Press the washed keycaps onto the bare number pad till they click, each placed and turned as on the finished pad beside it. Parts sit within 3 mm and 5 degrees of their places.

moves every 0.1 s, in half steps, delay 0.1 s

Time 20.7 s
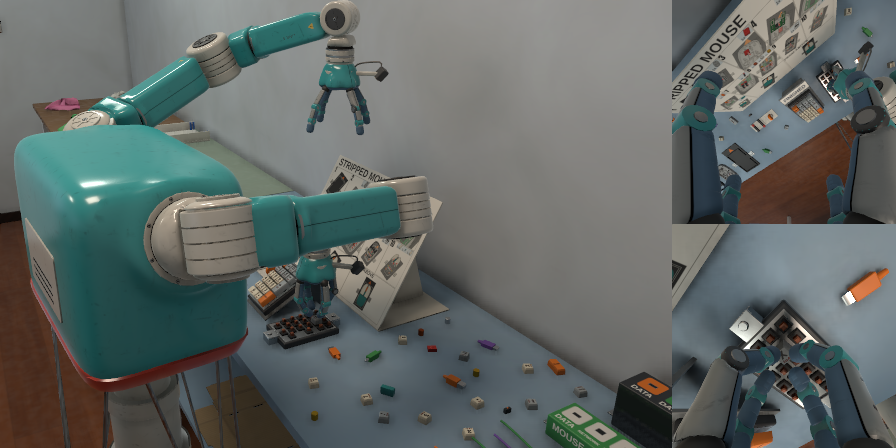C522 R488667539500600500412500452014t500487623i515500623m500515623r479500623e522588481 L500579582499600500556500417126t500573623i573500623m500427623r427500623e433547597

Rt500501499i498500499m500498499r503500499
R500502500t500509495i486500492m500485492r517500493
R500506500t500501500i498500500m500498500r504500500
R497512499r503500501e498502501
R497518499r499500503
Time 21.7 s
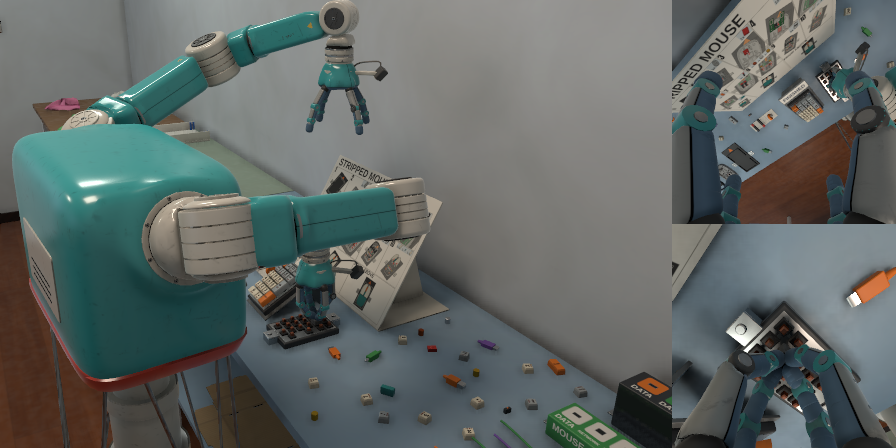C522 R488670539500600500413500452002t500492623i510500623m500507621r489500623e522589481 L500579582499600500556500417126t500573623i573500623m500427623r427500623e433547597

R499526498t500513493i479500488m500484490r517500489
Rt500513492i478500487m500486490r518500488
R499512498500498500500t500511493i481500489m500489492r515500490
R499488498501494502500t500501498i493500496m500501499r505500496
R497464480499478503500t500490501i507500500m500514503r493500501
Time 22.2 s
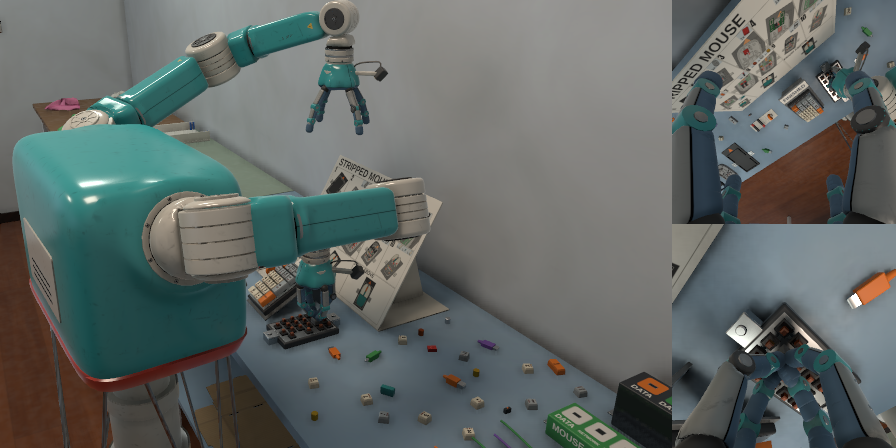C522 R488670539501600500413501451000t500493622i509500622m500502619r490500621e522589481 L500579582499600500556500417126t500573623i573500623m500427623r427500623e433547597

R497444450500452500500t500485502i513500501m500519504r488500502
R495454423500434500500
R495476406500428500500t500493501
R495492395500426500500
R497496393498428501500
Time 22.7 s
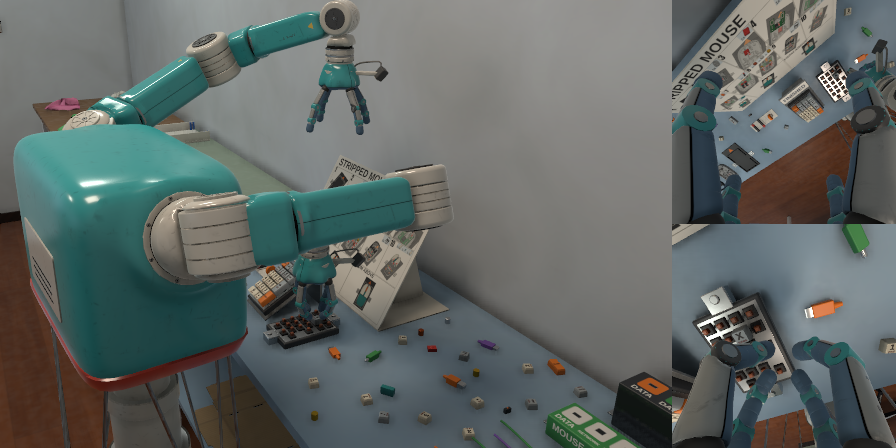C522 R487661524500600500444500417027t500479623i520500623m500520623r480500623e529581471 L500579582499600500556500417126t500573623i573500623m500427623r427500623e433547597

R495496393497428499500e528474436
R495496395497428499500e521472441
R495496406498436501500
R495496423500448500500
R497498450500466500500
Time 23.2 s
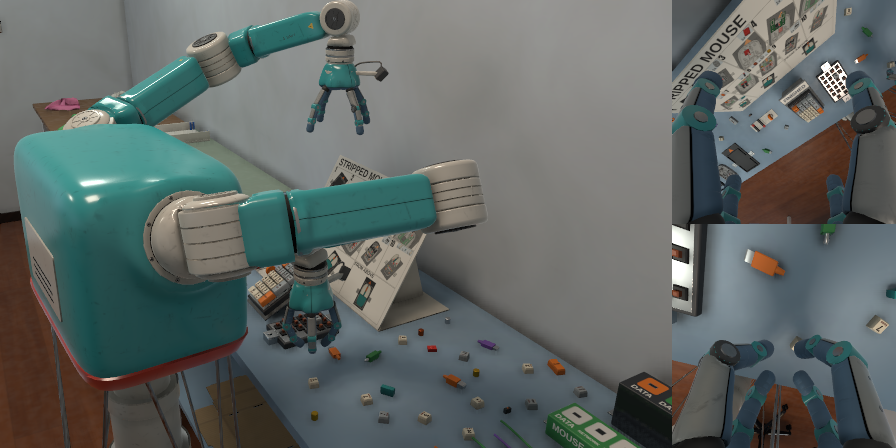C522 R486660495500600500508500400029t500479623i521500623m500521623r479500623e536575453 L500579582499600500556500417126t500573623i573500623m500427623r427500623e433547597

R499498479498486501500
hold
hold
hold
R501518504
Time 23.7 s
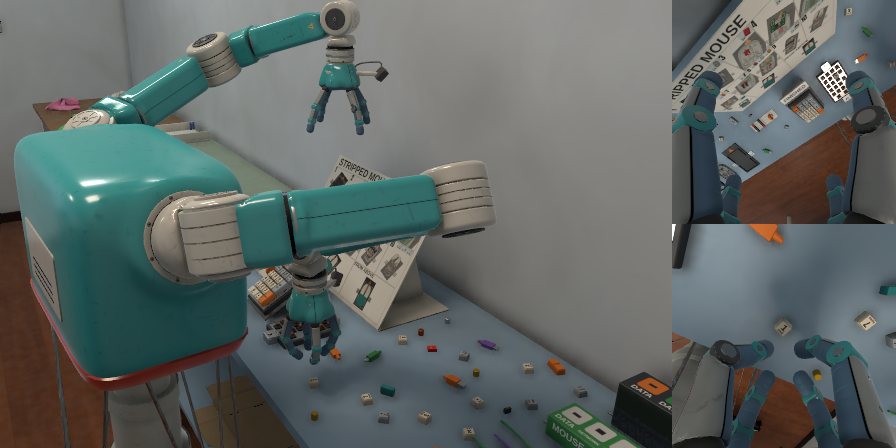C522 R486660489500600500523500403029t500479623i521500623m500521623r479500623e537574449 L500579582499600500556500417126t500573623i573500623m500427623r427500623e433547597

R503542509
R503556509500502500500
R504558505
R501546502e498534507
R500532500e495522510
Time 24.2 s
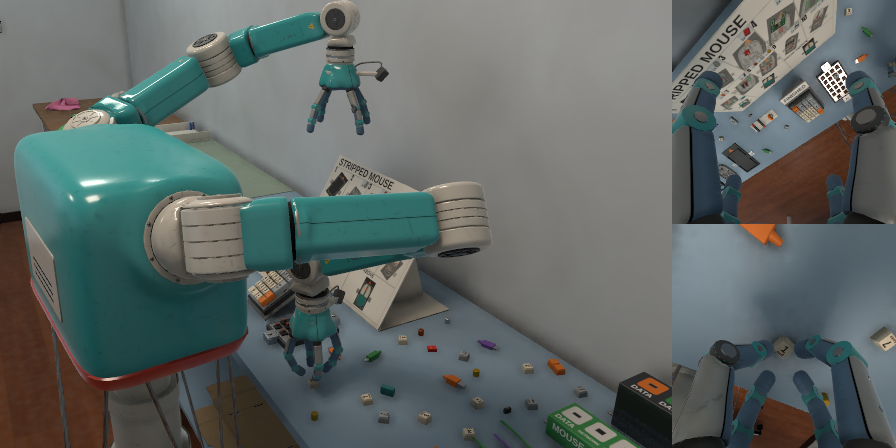C522 R487672491499600500522500402029t500479623i521500623m500521623r479500623e537584451 L500579582499600500556500417126t500573623i573500623m500427623r427500623e433547597

R498514501
hold
hold
R499498498t500505500i497500500m500496500r504500500
Ri496500500m500495500
Rt500505500r505500500
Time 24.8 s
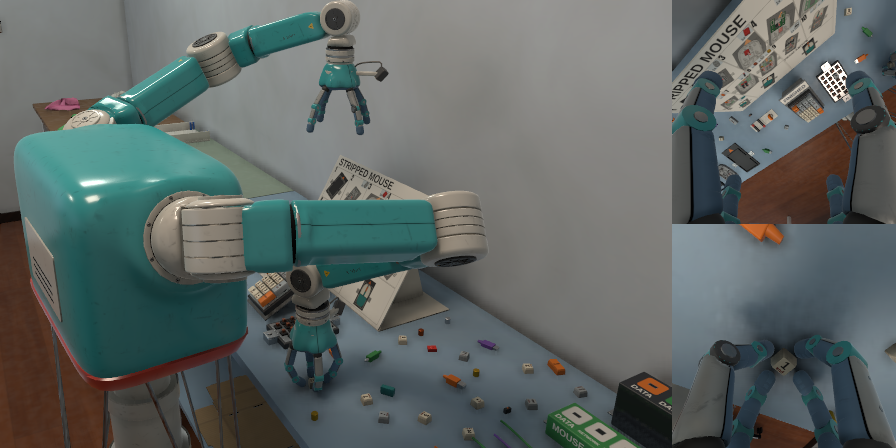C522 R487676491500600500522500402028t500479623i521500623m500521623r480500623e537586452 L500579582499600500556500417126t500573623i573500623m500427623r427500623e433547597

Rt500505500i496500500m500495500r505500500
Rt500505500i496500500m500495500r505500500
Rt500505500i496500500m500495500r505500500
Ri495500500m500495500r505500500
Rt500500499i495500500m500500499r500500499
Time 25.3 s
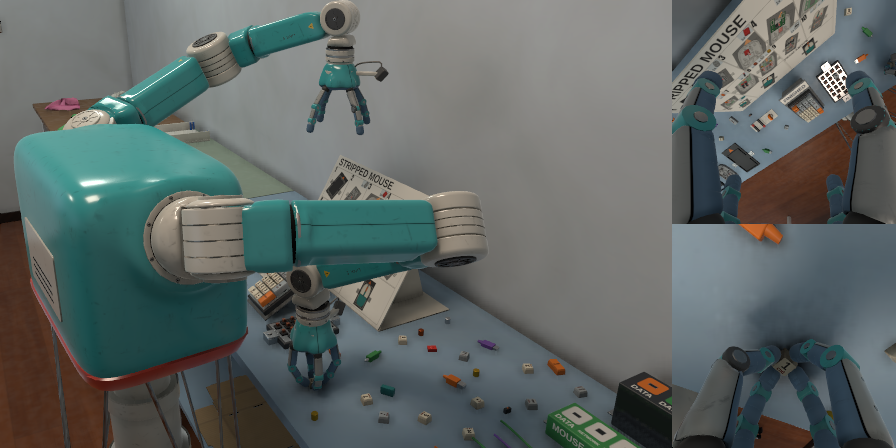C522 R487676491499600500522500402014t500487624i515500623m500515624r486500623e537586452 L500579582499600500556500417126t500573623i573500623m500427623r427500623e433547597

Rt500502499i499500500m500497499r502500499
Rt500506497i495500497m500492496r507500496
Rt500509496i492500495m500489495r511500495
Rt500507497i494500496m500491496r509500496
Ri494500497
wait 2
R498470501
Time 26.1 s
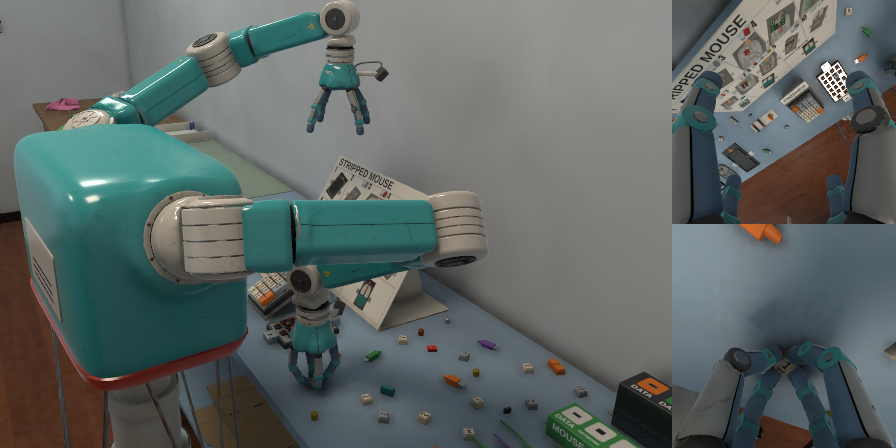C522 R487676491499600500522500402012t500488623i513500622m500514623r487500623e537586452 L500579582499600500556500417126t500573623i573500623m500427623r427500623e433547597

R496444508500498500500
R486432533502492499500
R477432560499486498500
R468454582499484498500e471468579
R463480597500484500500
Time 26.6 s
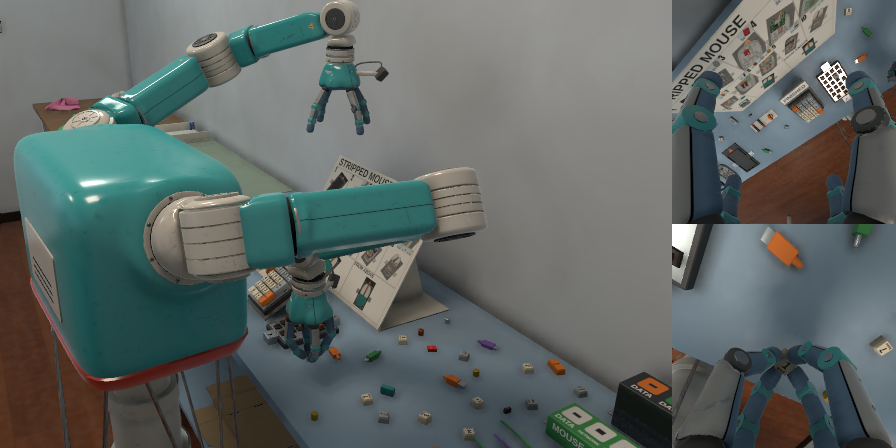C522 R485663498500600500528500404012t500488623i513500622m500514623r487500623e535577457 L500579582499600500556500417126t500573623i573500623m500427623r427500623e433547597

R463494601500484500500
R463494601500484500500
R462494599500486500500
R465494596500486500500
R470494581502488499500
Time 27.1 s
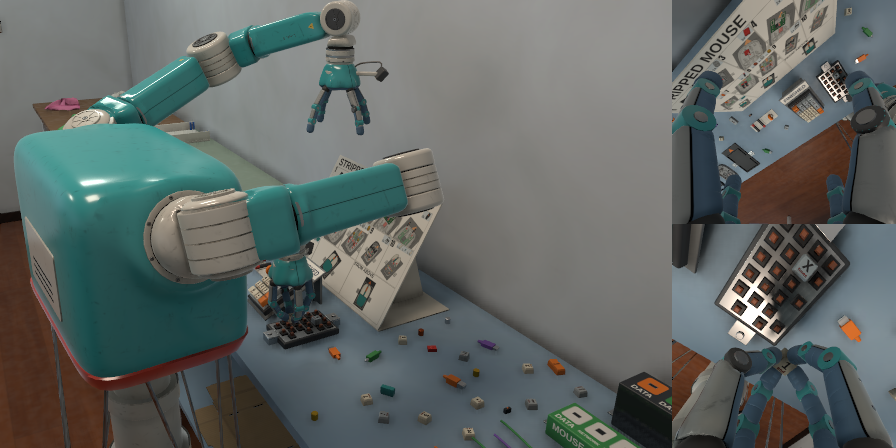C522 R475660526500600499542499409012t500488623i513500622m500514623r487500623e523578480 L500579582499600500556500417126t500573623i573500623m500427623r427500623e433547597

R476496562503490501500
R486498533
hold
hold
hold
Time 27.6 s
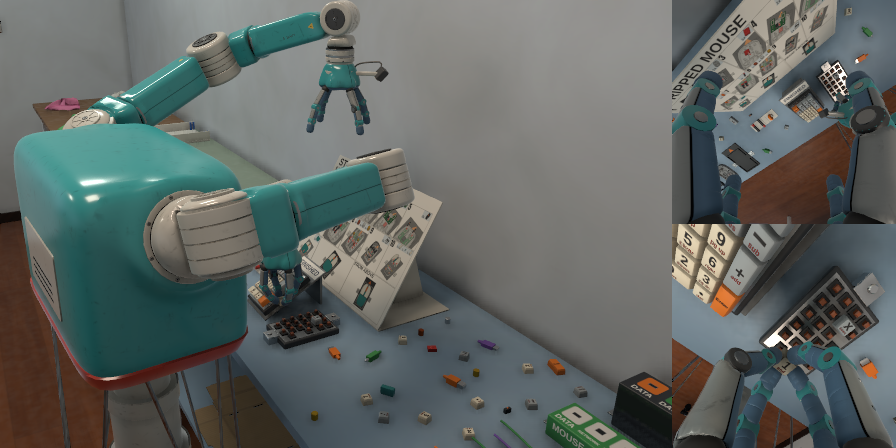C522 R470660540500600500548500412012t500488623i513500622m500514623r487500623e515581489 L500579582499600500556500417126t500573623i573500623m500427623r427500623e433547597

R501516502
R501532504500498500500
R501536504
R501532502
R500526500
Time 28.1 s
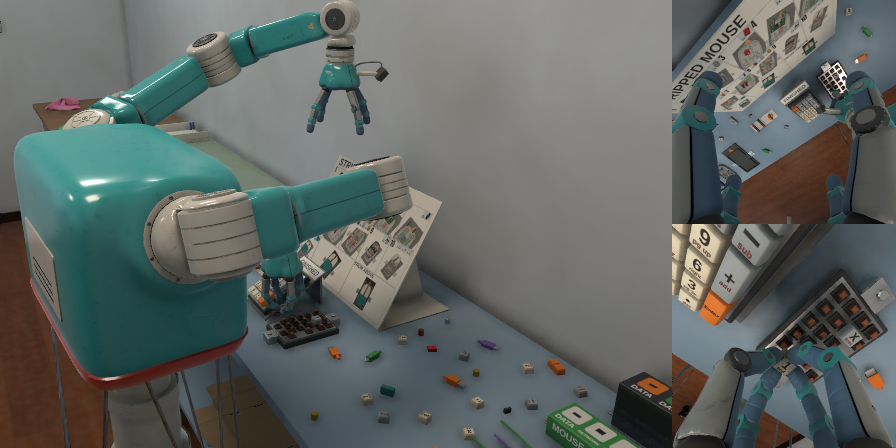C522 R471666540499600500549500413012t500488623i513500622m500514623r487500623e514584490 L500579582499600500556500417126t500573623i573500623m500427623r427500623e433547597

R497520499
hold
hold
hold
Rt500503499i497500499m500495498r504500499
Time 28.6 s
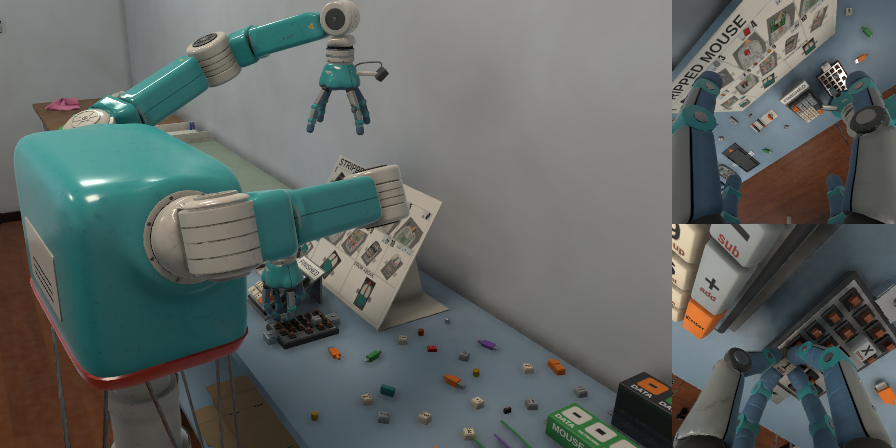C522 R470671540500600500549500413012t500488623i513500622m500514623r487500623e514588490 L500579582499600500556500417126t500573623i573500623m500427623r427500623e433547597

Rt500499500i499500500m500499500r501500500
Rt500499500i502500500m500502500r499500500
Rt500497500i503500500m500503500r497500500
Rt500496499i504500499m500504499r496500499
Rt500493500i506500500m500506500r494500500
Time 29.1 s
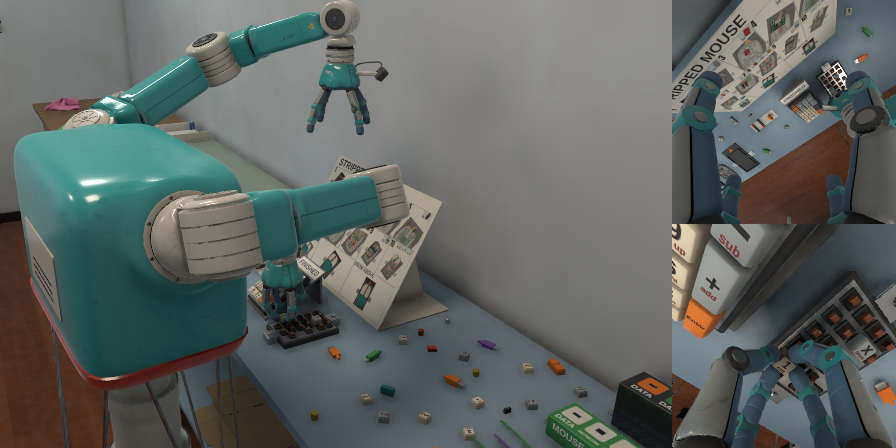C522 R470671540500600500549500413017t500485624i515500623m500516624r485500624e514587490 L500579582499600500556500417126t500573623i573500623m500427623r427500623e433547597

Rt500495500i504500501m500504500r495500500
Rt500497500
hold
Rm500502500
Ri502500500m500503500
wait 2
R501486497t500505500i496500501m500496501r506500500
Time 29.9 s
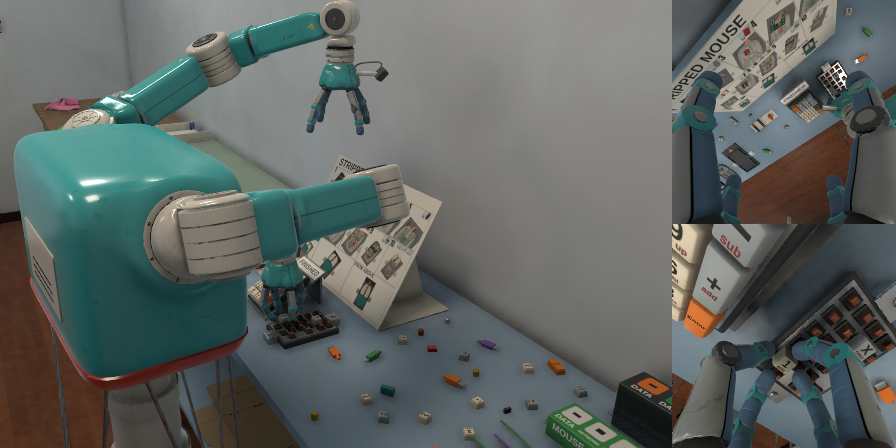C522 R470671540500600500549500413027t500480623i519500623m500520623r480500623e514587490 L500579582499600500556500417126t500573623i573500623m500427623r427500623e433547597

R501474497
R500476500t500506500i495500500m500495500r506500500
Rt500506500i494500500m500494500r506500500
Rt500505500i494500500m500494500r506500500
Rt500505500i494500500m500494500
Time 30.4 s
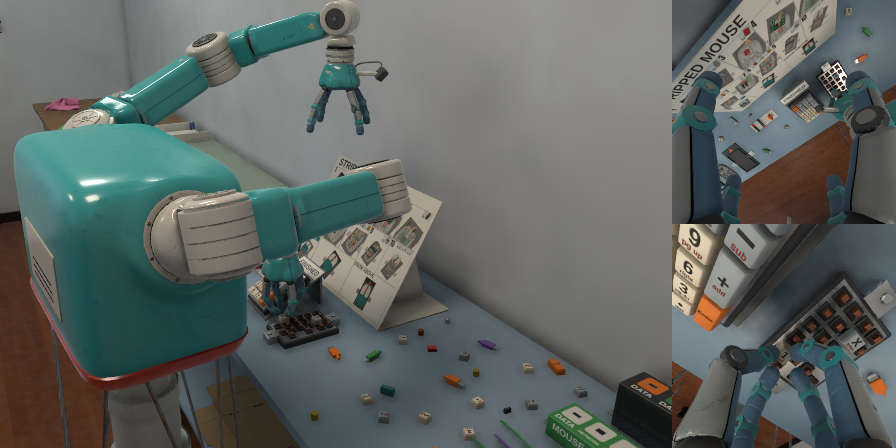C522 R471667540500600500549500413016t500486623i515500624m500516624r486500624e514585490 L500579582499600500556500417126t500573623i573500623m500427623r427500623e433547597

R499504498t500502499i497500498m500497498r503500498
R499510498t500508495i488500493m500488493r513500493
R497516499t500501500i498500500m500497500r501500500
R497518499
R500520500
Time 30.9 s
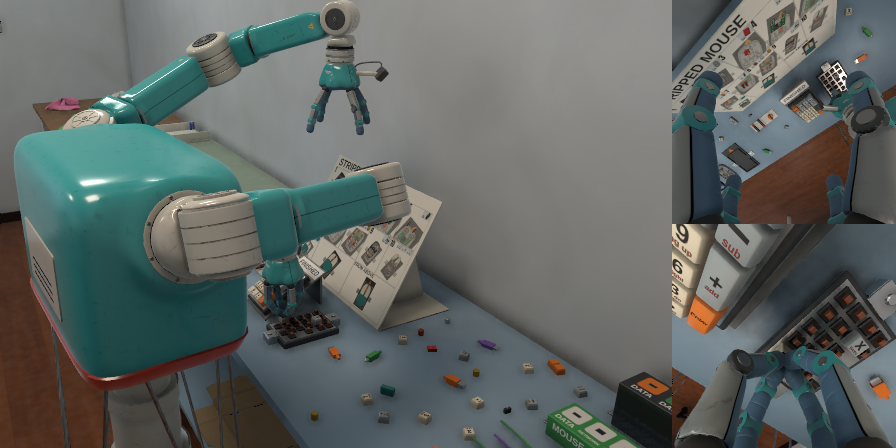C522 R471669540500600500549500413002t500492622i507500621m500508621r493500621e514587490 L500579582499600500556500417126t500573623i573500623m500427623r427500623e433547597

R500528500t500501499i500500501m500500501r500500501
R499530498t500506497i494500497m500493497r506500497
Rt500509495i488500494m500488494r511500494
Rt500509495i488500493m500488493r512500493
Rt500509495i487500493m500487493r513500493
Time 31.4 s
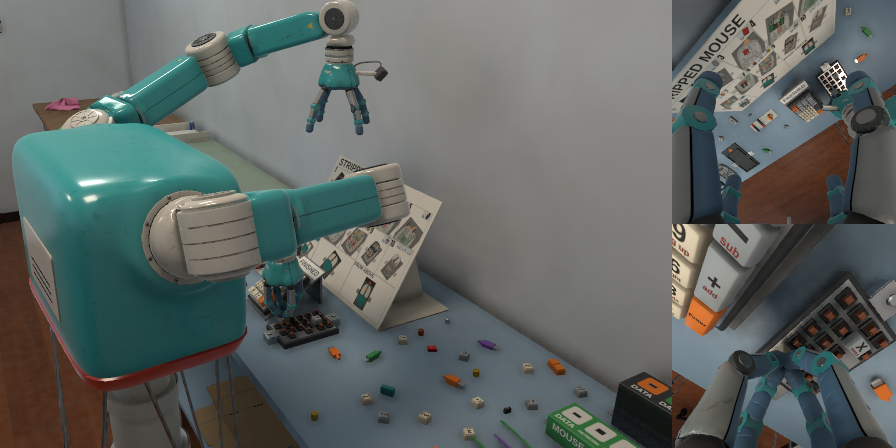C522 R471669540500600500549500413001t500493622i507500621m500508621r494500621e514587490 L500579582499600500556500417126t500573623i573500623m500427623r427500623e433547597

R499524498t500509495i487500493m500487493r513500493
R499502498499496498500t500504497i494500496m500493496r506500496
R502476493499490498500t500494500i506500500m500505500r494500500
R517454470498474501500t500487501i514500502m500513502r486500502
R535448444500456500500t500487501i514500502m500513502r486500502
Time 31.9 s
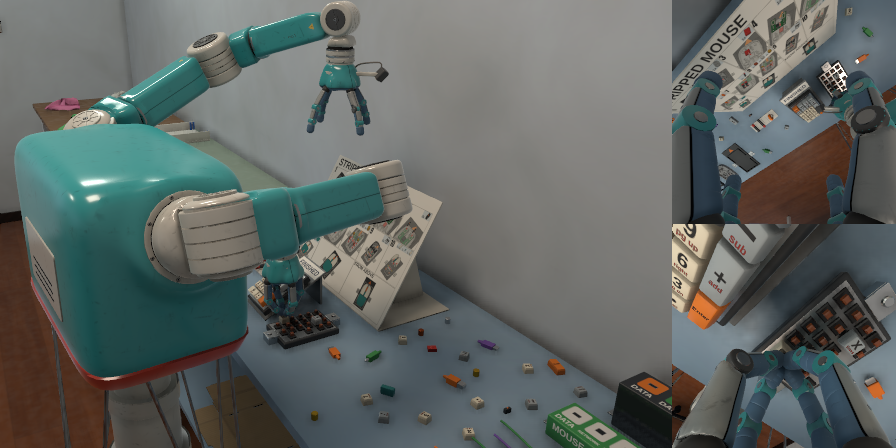C522 R472667539500600500554500416005t500490622i508500621m500509621r492500621e514585490 L500579583499600500557500418126t500573623i573500623m500427623r427500623e433547597

R549466424500448500500t500491501e557456434
R556486415498448501500
R559494410498448501500
R558496408500448500500
R559496410500448500500
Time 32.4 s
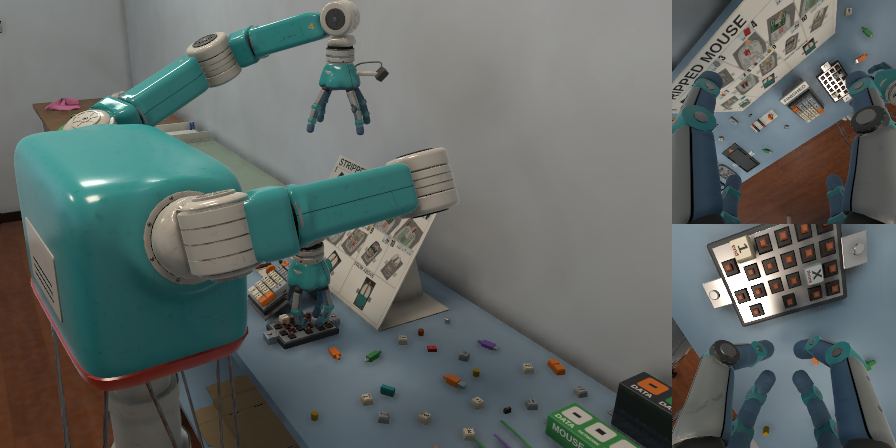C522 R486661517500600500587500451028t500479623i521500623m500521623r479500623e529576471 L500579582499600500556500417126t500573623i573500623m500427623r427500623e433547597

R559496410497448499500
R557496411497448499500e527472405
R557496411498448501500e519472401
R559496410500448500500e509472398
R557498413499450498500e503478399
